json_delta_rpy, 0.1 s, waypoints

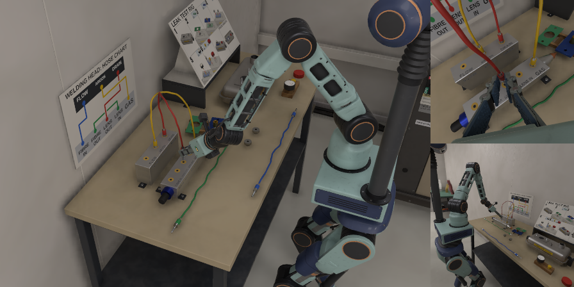R 558 102 112, 67 -29 -68, -40 -92 0, 13. Base. Camera -36 1266 1204, 30 -72 -63, -92 -39 0

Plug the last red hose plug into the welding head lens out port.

{"arm": {"position": {"x": -0.5, "y": 0.8, "z": -14.1}, "rotation": {"roll": -0.9, "pitch": 1.0, "yaw": 0.0}, "grip": 0.00}, "base": {"forward": -0.1, "left": 0.1, "turn_left": 0.0}}
